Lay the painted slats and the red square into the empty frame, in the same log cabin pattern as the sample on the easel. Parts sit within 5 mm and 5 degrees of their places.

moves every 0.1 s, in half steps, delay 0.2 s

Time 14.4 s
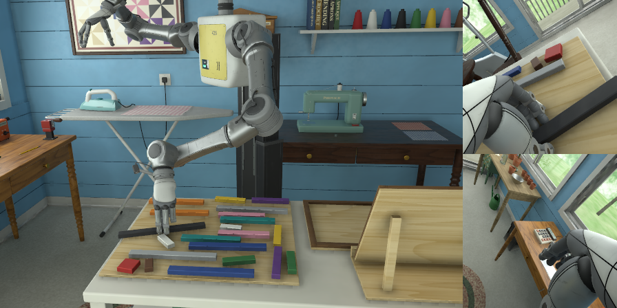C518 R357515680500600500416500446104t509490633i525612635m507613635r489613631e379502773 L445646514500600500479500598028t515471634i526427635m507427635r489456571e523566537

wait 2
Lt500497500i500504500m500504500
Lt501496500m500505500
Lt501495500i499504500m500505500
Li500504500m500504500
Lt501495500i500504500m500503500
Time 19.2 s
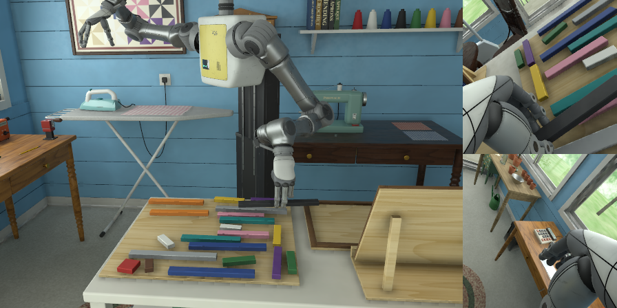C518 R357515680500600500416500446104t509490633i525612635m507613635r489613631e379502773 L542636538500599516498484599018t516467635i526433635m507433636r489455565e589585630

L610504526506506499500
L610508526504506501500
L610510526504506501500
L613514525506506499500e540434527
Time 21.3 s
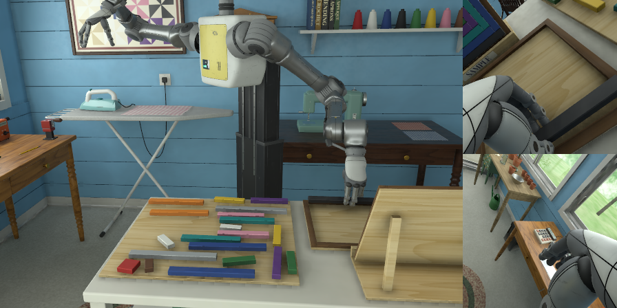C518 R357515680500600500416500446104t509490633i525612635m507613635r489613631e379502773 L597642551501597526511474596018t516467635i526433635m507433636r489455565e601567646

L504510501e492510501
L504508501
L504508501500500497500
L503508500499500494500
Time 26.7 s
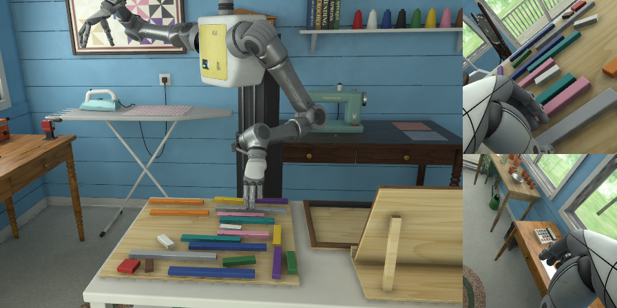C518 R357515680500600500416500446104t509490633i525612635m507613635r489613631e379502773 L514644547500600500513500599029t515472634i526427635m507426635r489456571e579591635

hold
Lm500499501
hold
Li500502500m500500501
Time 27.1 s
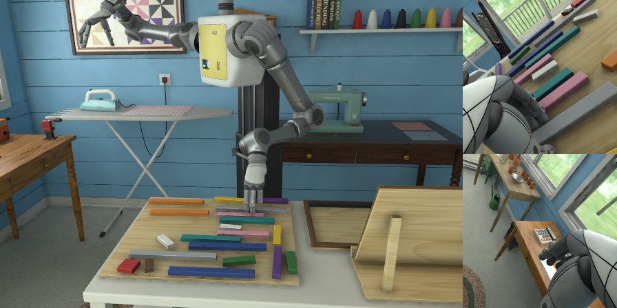C518 R357516680500600500416500446104t509490633i525612635m507613635r489613631e379502773 L514646546500600499513501599029t515472634i526427635m507428635r489456571e578592636

L503510500t501496501i500505500m500503501
Li500505500m500504501
L503512500503500500500t501496500i500505500m500504500
Lt500497500i500501500
Lt501494498i500501499r500500499
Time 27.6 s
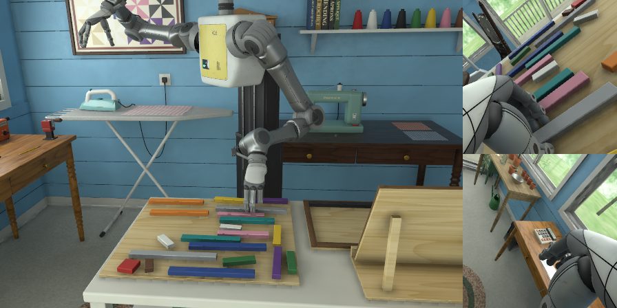C518 R357516680500600500416500446104t509490633i525612635m507613635r489613631e379502773 L514646546500600499513501599021t515469635i526432635m507432635r489456571e578592636

Lr500500497
L504508501i499502499
L504492501t500495499i499503500m500500501r500500497
L506476499
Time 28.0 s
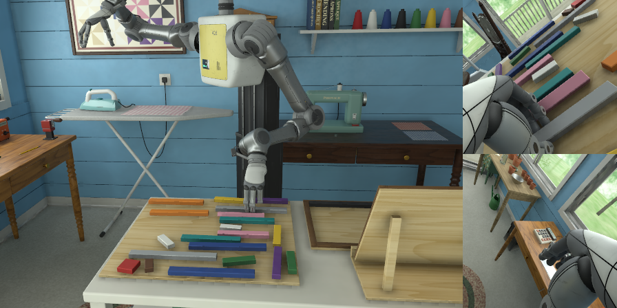C518 R357516680500600500416500446104t509490633i525612635m507613635r489613631e379502773 L514646546500600499513501599019t516468634i526432635m507433634r489456569e578592636

L514460495503506500500t500496500m500502499r500499498
L528458493503514500500
L552468486506526499500e587438455
L577482479507534500500e609408446
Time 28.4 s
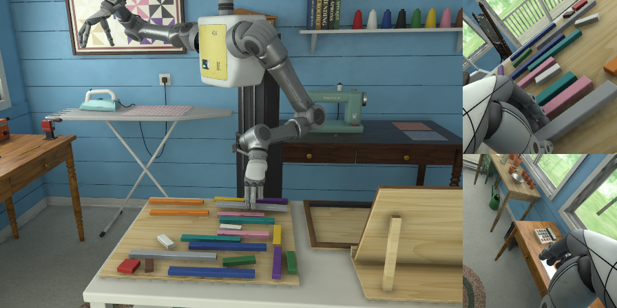C518 R357515680500600500416500446104t509490633i525612635m507613635r489613631e379502773 L516640546500600500515500599019t516467634i525433636m507432635r489456566e583588633

L593494474507538500500e614386442
L600500472506538499500e604374440
L601502470505540496500e591364433
L601500470505540496500
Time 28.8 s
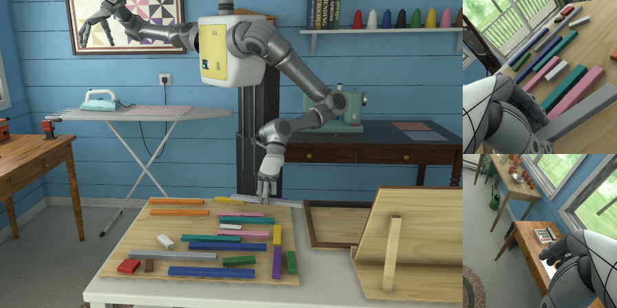C518 R357515680500600500416500446104t509490633i525612635m507613635r489613631e379502773 L532636542502600504539495592019t516468635i525433636m507432635r489455566e606567621

L602500473505538496500
L599502473505538496500
L587502477505534496500
L575502478505528496500e508410439
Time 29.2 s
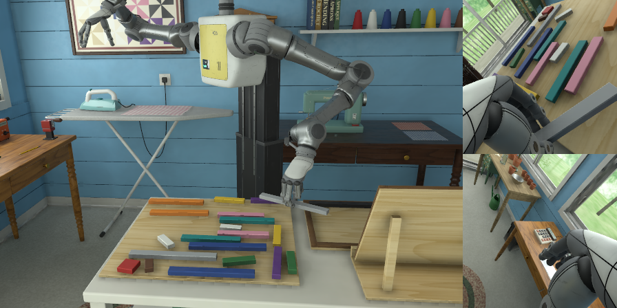C518 R357515680500600500416500446104t509490633i525612635m507613635r489613631e379502773 L553636536506600507563490577019t516468635i525433636m507432635r489455566e618538605

L569502481502524497500t500495498i500502499e504466488
L575502483502528497500t500495498e504490508
L585500483504532495500t500495499e502492501
L593500478505536494500t499496499e498516503
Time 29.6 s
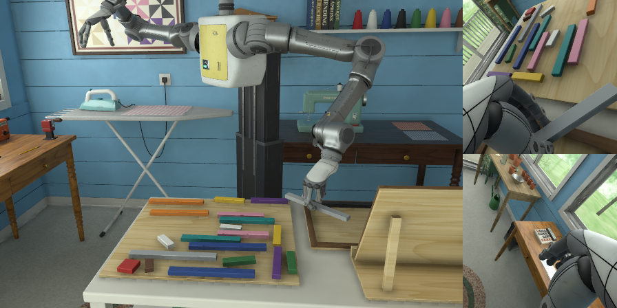C518 R357515680500600500416500446104t509490633i525612635m507613635r489613631e379502773 L569637531510599508577487562019t516467634i525433635m507432635r489455566e619527597

L596502474505540494500t499496499e494546515
L598504475505540494500t499496499e488566516
L598508478505540494500t499496499e484556498
L600514479503540492500t499496499e482534470
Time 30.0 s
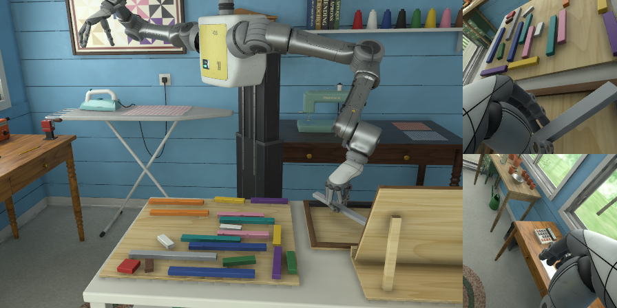C518 R357515680500600500416500446104t509490633i525612635m507613635r489613631e379502773 L588636526516599506590483539019t516467634i526433635m507432635r489455566e618536600

L601518477503540492500t499496499
L597520476501540491500t499496499
L590520479501538491500t499496499
L569518486501532491500t499496499
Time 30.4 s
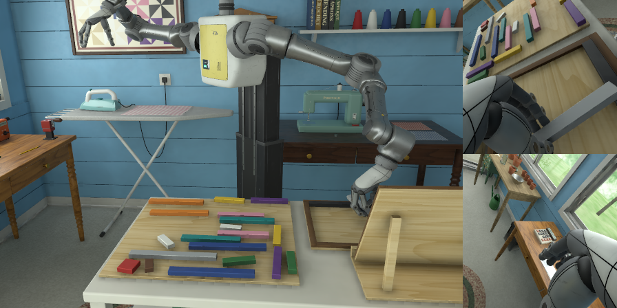C518 R357515680500600500416500446104t509490633i525612635m507613635r489613631e379502773 L609639520521598502597479512019t516467634i526433635m507432635r489455566e613543591

L545512493502524494500t499496499
L526508499501514496500t499496499
Lt499496499
Lt499496499
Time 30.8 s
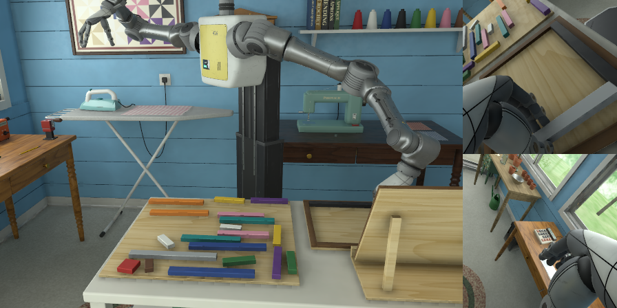C518 R357515680500600500416500446104t509490633i525612635m507613635r489613631e379502773 L622641517524597497597475491019t516467634i526433635m507432635r489455566e608546583

Lt499496499m499502499
Lt499496499
Lt499496499
Lt499496499
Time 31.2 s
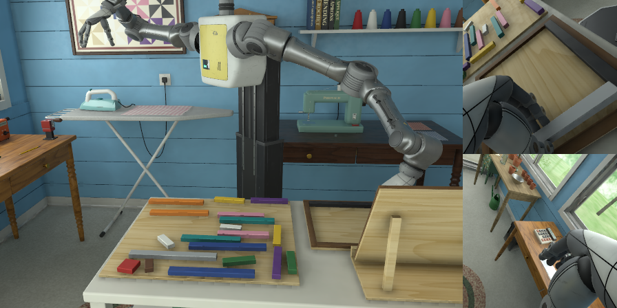C518 R357515680500600500416500446104t509490633i525612635m507613635r489613631e379502773 L623641517526597497596474491019t516467634i526433635m507433635r489455566e608546583

Lt499496499
Lt499496499
Lt499496499
L500502503t499496499
Lt499496499
Lt499496499
L502504501496502499500t499496499
L502508501493504500500t499496499
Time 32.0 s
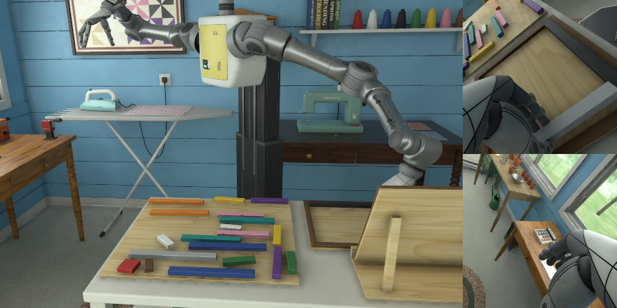C518 R357515680500600500416500446104t509490633i525612635m507613635r489613631e379502773 L623642517526597497596474491019t516467634i526433635m506433635r489455566e608546583

L502510501t499496499
L502510504t499496499
L502508507t499496499
L501506508t499496499
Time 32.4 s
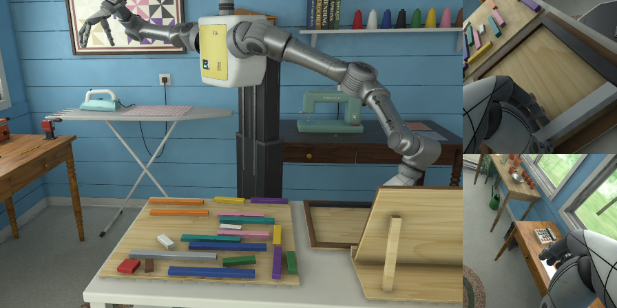C518 R357515680500600500416500446104t509490633i525612635m507613635r489613631e379502773 L623643517526596494596474490019t516468634i526433635m506433635r489455566e608547584

L501506506503500500500t499496499
L502508501506500499500t499496499
L501510498506500499500t499496499
L500508497504500501500t499496499
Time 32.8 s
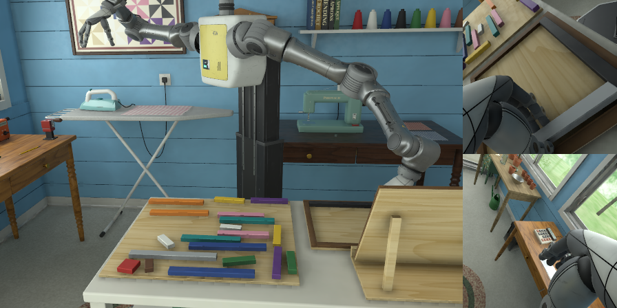C518 R357515680500600500416500446104t509490633i525612635m507613635r489613631e379502773 L623645518526596496596474489019t516468634i526433635m506433635r489455566e608548583

L500504500t499496499
Lt499495499m501502500
Lt499495499
Lt499495499
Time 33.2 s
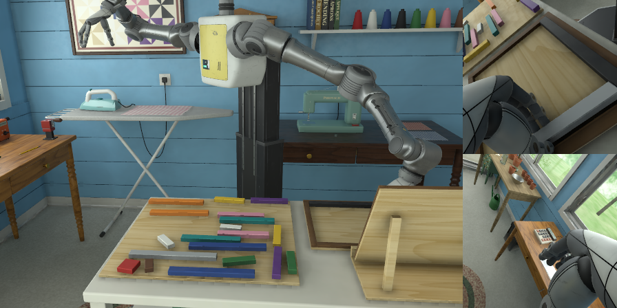C518 R357515680500600500416500446104t509490633i525612635m507613635r489613631e379502773 L623645517526597498596474489019t516468634i526433635m507433635r489455566e606549581

Lt499497499i500501500m500501499
L502502501t500499500m499500500
Lt500501500i500499500
L504500501m500499500
Lt500501500i500498500m500499500
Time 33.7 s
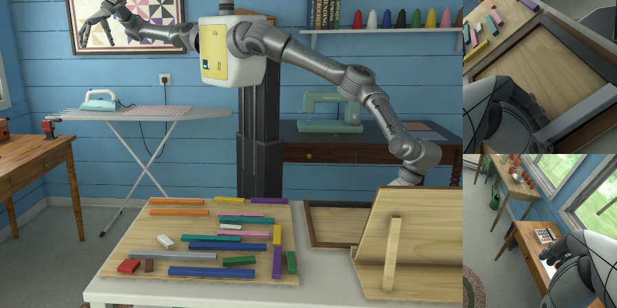C518 R357515680500600500416500446104t509490633i525612635m507613635r489613631e379502773 L623645517526597498596474489020t515469635i526433635m506432635r489455566e606549581

L504502501t500501500i500498500m500498500
L506502502t500503500i500496500m500496500r500500501
L512502501i500496500m500496500r500501502
L516504499i500496500
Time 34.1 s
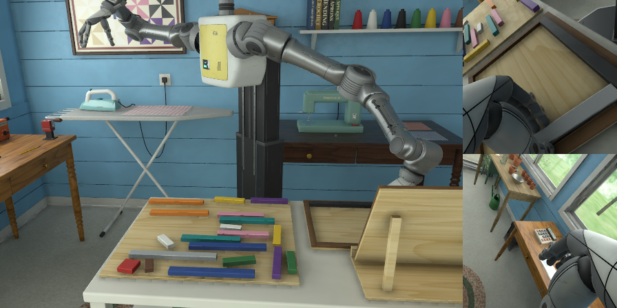C518 R357515680500600500416500446104t509490633i525612635m507613635r489613631e379502773 L624645517526597498596474489024t515470634i525430635m507430635r489455566e606549581

L516504499
L514506501
L507506500i500501500
L503506502i500503500
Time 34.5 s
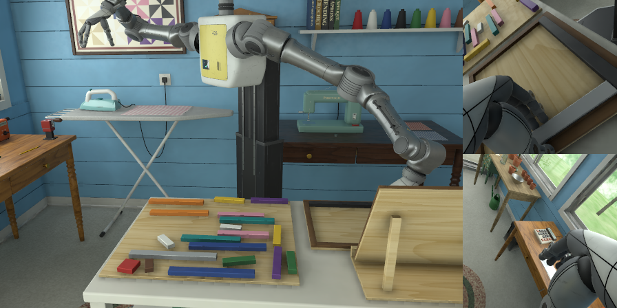C518 R357515680500600500416500446104t509490633i525612635m507613635r489613631e379502773 L626645517525597498596475488030t515472634i526425635m507427635r489456568e605550579

L496506502
L493502502i500504500
L496490502
L496476502
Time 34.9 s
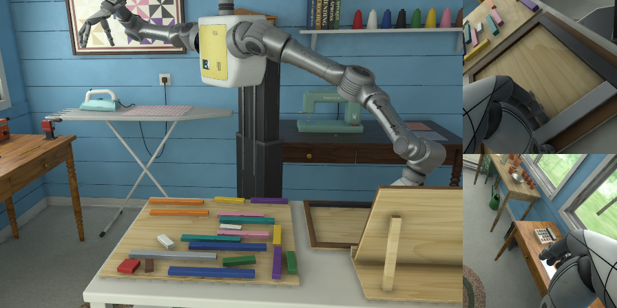C518 R357515680500600500416500446104t509490633i525612635m507613635r489613631e379502773 L625645517525597498596474489028t515472634i526428635m507427635r489456568e606549580

L487466498500494500500i500499500r500500502
L470468493500484503500r500500503
L445478487499474504500e519474519
L424490482498466506500i500499500e516480519
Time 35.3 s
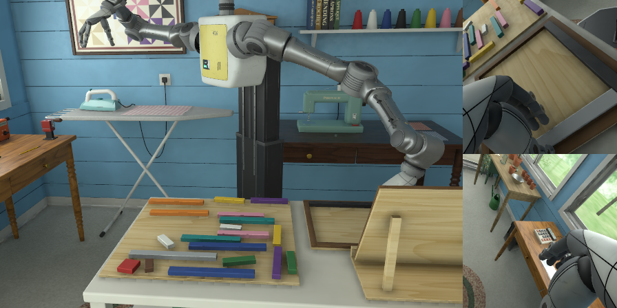C518 R357515680500600500416500446104t509490633i525612635m507613635r489613631e379502773 L622639516525597499596475493029t515472634i526428635m507427635r489456570e609545583

L412496478500462507500r500500501e511488515
L405500478499462509500e508494513
L403500476497462508500
L402502478497462508500
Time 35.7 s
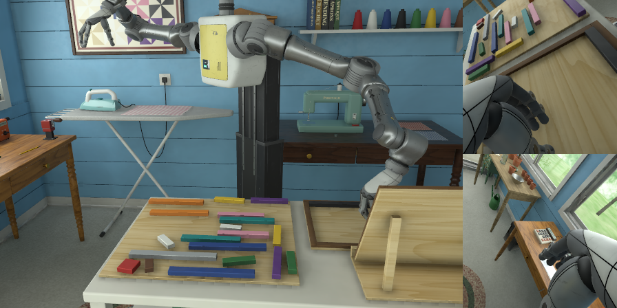C518 R357515680500600500416500446104t509490633i525612635m507613635r489613631e379502773 L604638512521598505596478518029t515472634i526427635m507427635r489456571e611543586

L401502477497462508500
L401502477495462506500
L402500475495462506500
L402500475495462506500
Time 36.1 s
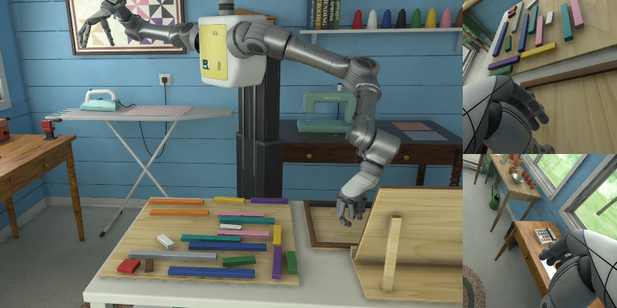C518 R357515680500600500416500446104t509490633i525612635m507613635r489613631e379502773 L583638507515598509588483545029t515472634i526427635m507427635r489456571e611543586

L402502475495462506500
L401502477494462505500
L402502478494462505500
L401502477494462505500e461590516
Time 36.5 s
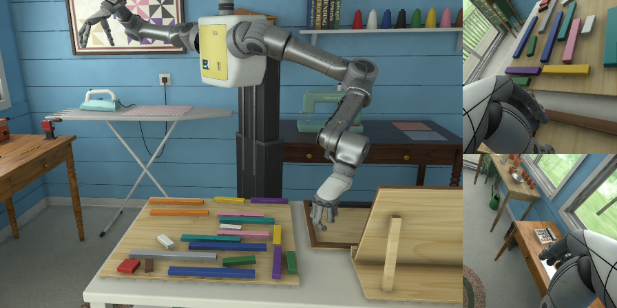C518 R357515680500600500416500446104t509490633i525612635m507613635r489613631e379502773 L562638502509599510573487567029t515472634i526427635m507427635r489456571e608547584

L401502477492462504500
L402502478493462502500
L402502478493460502500
L401504477493460502500
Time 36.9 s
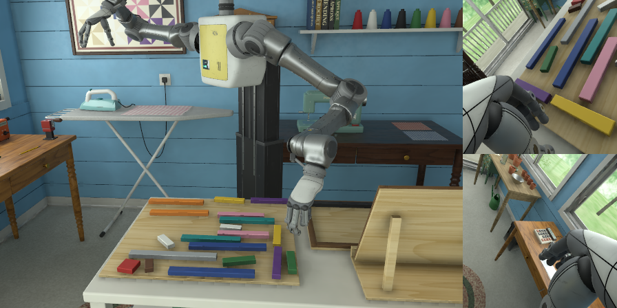C518 R357515680500600500416500446104t509490633i525612635m507613635r489613631e379502773 L541637496504600507552492585029t515472634i526427635m507427635r489456571e598567587

L401506477493462502500
L404508479493464502500
L410510481493464500500
L421508482493466500500
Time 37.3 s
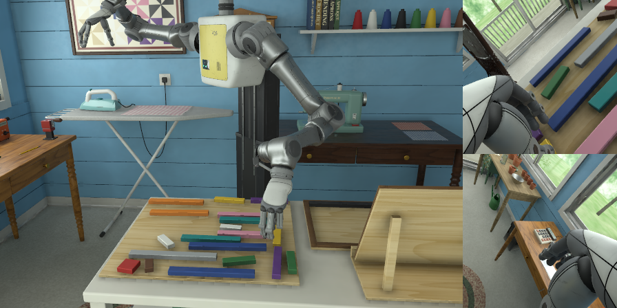C518 R357515680500600500416500446104t509490633i525612635m507613635r489613631e379502773 L520638491500600504526496596029t515472634i526427635m507427635r489456571e578586586

L442506488496472499500
L468506494497482500500
L488504499
hold
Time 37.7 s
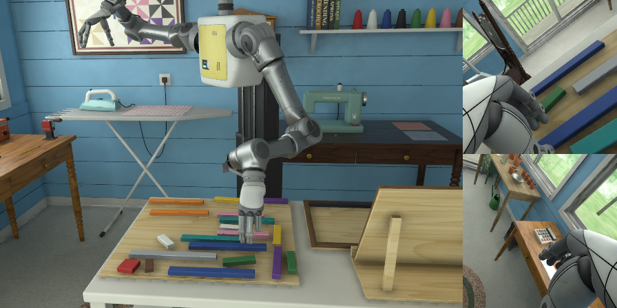C518 R357515680500600500416500446104t509490633i525612635m507613635r489613631e379502773 L507639488500600500506500600029t515472634i526427635m507427635r489456571e562595584

hold
hold
L500502500
hold
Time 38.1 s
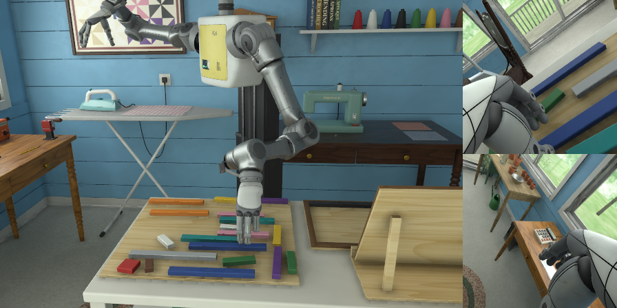C518 R357515680500600500416500446104t509490633i525612635m507613635r489613631e379502773 L507639488500600500506500600029t515472634i526427635m507427635r489456571e561595584

hold
L501500498
hold
hold
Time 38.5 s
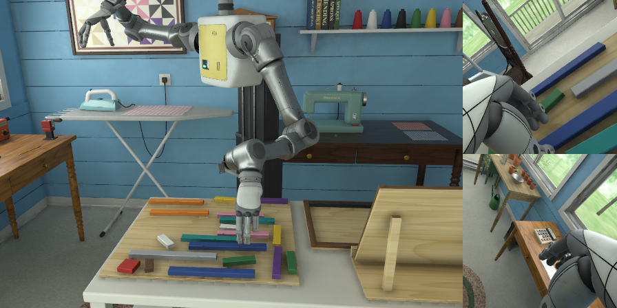C518 R357515680500600500416500446104t509490633i525612635m507613635r489613631e379502773 L507639488500600500506500600029t515472634i526427635m507427635r489456571e561595584

L502522504
L502540504
L502540504
L502526501
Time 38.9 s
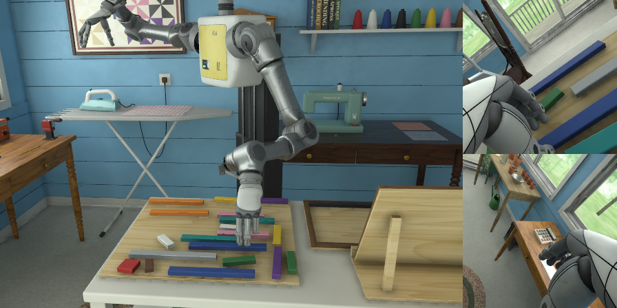C518 R357515680500600500416500446104t509490633i525612635m507613635r489613631e379502773 L507643488500600500506500600029t515472634i526427635m507427635r489456571e560596585

L502520501
L502516501
L502514501
hold
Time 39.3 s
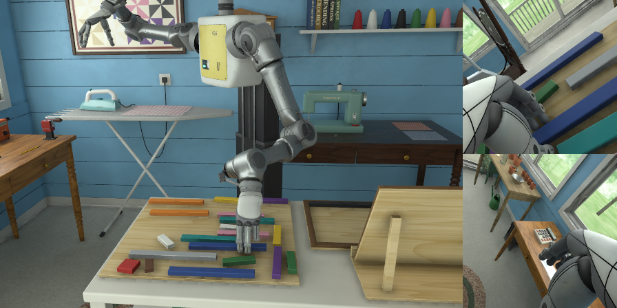C518 R357515680500600500416500446104t509490633i525612635m507613635r489613631e379502773 L507646488500600500506500600029t515472634i526427635m507427635r489456571e559597586

hold
hold
hold
hold
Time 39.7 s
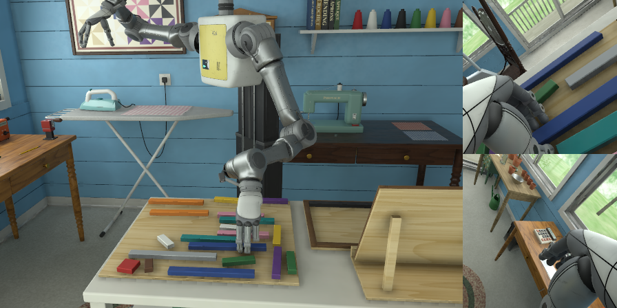C518 R357516680500600500416500446104t509490633i525612635m507613635r489613631e379502773 L507646488500600500506500600028t515471634i526427635m507427635r489456571e559597585

Lt500501500
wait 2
Lt500501500
L503506502t500498500i500503500m500503500
L503498502t500497500i500504500m500504500
Lm500504500
Lt500497500i500504500m500504500
Lt500497500i500504500m500504500
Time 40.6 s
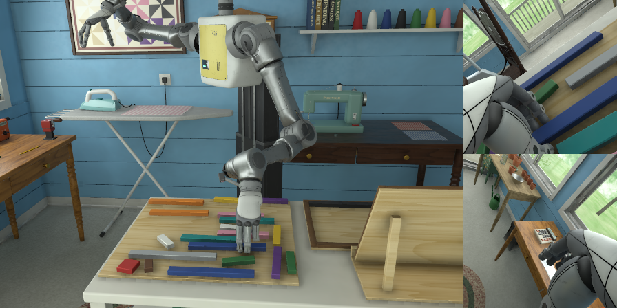C518 R357515680500600500416500446104t509490633i525612635m507613635r489613631e379502773 L507646488500600500506500600023t515470634i526430635m507430635r489456571e560597586

hold
Li499500499m500501499
Lt501492498i499502499m500503498r500500498
L500492500t501486496i499505498m500505497r500500497
